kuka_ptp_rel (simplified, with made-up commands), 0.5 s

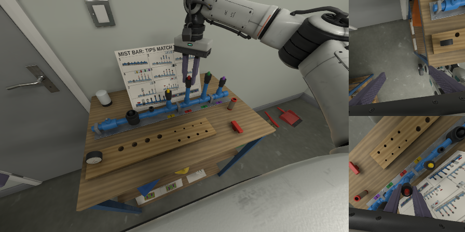R joints 102 32 -90 67 -83 100 84, 568 -233 179, 0 0 -100, 74 67 0, 30. L joints 119 86 -95 122 105 -109 39, 320 385 189, 0 0 -100, 0 -100 0, 128. Torso joints 362. Base. Head -18 49. Camera 144 -25 468, 63 -21 -75, -31 -95 0

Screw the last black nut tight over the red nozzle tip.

R: PTP_REL {A1 0.00, A2 0.06, A3 0.01, A4 0.09, A5 0.00, A6 0.06, A7 4.39}
R: GRIP(0.8)
